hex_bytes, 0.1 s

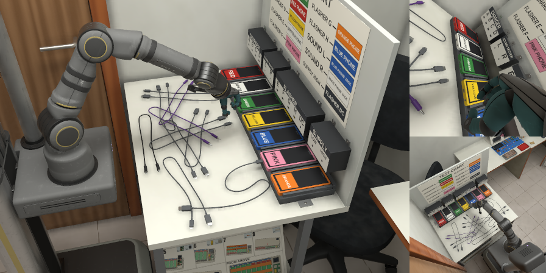R 76 846 1109, 14 98 -11, 62 0 78, 12, tips 14 22 90, 15 57 92, 5 37 62. Base. Camera 1760, -1 65 76, 100 1 0

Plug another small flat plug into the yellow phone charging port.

83184B80E7AC7C16C8DA0800800800800800800800800800800800800
